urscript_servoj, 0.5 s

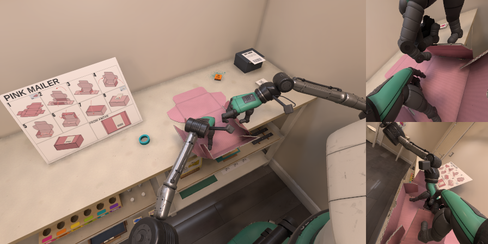R joints 65 65 -47 116 99 -54 -25, 508 -136 100, 11 22 -97, 42 87 25, 29, tips 16 17 107, 16 78 108, 6 44 74, -10 40 66, -21 39 60. L joints 75 22 -66 91 61 -62 17, 556 -77 11, -10 -13 -99, -69 72 -3, 75, tips 15 16 120, 16 -104 124, 6 -44 74, -10 -40 66, -21 -39 60. Torso joints 149. Base. Camera 226 261 678, 54 -33 -77, -57 -82 -5
servoj([1.1406, 1.1417, -0.8259, 2.0220, 1.7232, -0.9492, -0.4426]) # right
rq_move(178) # right
set_thumb([0.016, 0.017, 0.107]) # right
set_index([0.016, 0.078, 0.108]) # right
set_middle([0.006, 0.044, 0.074]) # right
set_ring([-0.010, 0.040, 0.066]) # right
set_little([-0.021, 0.039, 0.060]) # right
servoj([1.3126, 0.3772, -1.1518, 1.5810, 1.0649, -1.0760, 0.3021]) # left
rq_move(56) # left
set_thumb([0.015, 0.016, 0.120]) # left
set_index([0.016, -0.104, 0.124]) # left
set_middle([0.006, -0.044, 0.074]) # left
set_ring([-0.010, -0.040, 0.066]) # left
set_little([-0.021, -0.039, 0.060]) # left
set_torso([0.149])
set_base([0.000, 0.000, 0.0000])

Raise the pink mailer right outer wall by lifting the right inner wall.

servoj([1.2874, 1.1123, -0.7738, 1.9155, 1.8082, -1.2242, -0.4791]) # right
rq_move(177) # right
set_thumb([0.016, 0.016, 0.106]) # right
set_index([0.015, 0.077, 0.108]) # right
servoj([1.3069, 0.3621, -1.1704, 1.5423, 1.0777, -1.0920, 0.2801]) # left
rq_move(97) # left
set_thumb([0.011, 0.015, 0.119]) # left
set_index([0.017, -0.091, 0.127]) # left
set_ring([-0.010, -0.040, 0.065]) # left
set_torso([0.148])
set_base([0.000, 0.000, -0.0002])
